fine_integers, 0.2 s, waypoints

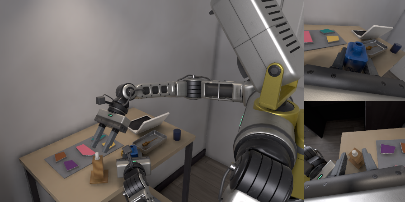R 532 76 119, 9 73 -68, 99 -13 0, 40. L 470 -26 42, 54 -83 -17, -84 -54 0, 40. Base. Camera 76 648 627, 38 -82 -43, -91 -42 0
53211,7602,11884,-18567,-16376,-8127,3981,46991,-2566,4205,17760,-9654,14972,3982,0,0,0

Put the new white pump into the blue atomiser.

53266,8682,10485,-18580,-16382,-8126,3981,46996,-2562,4208,17769,-9668,14972,3000,4,-1,0
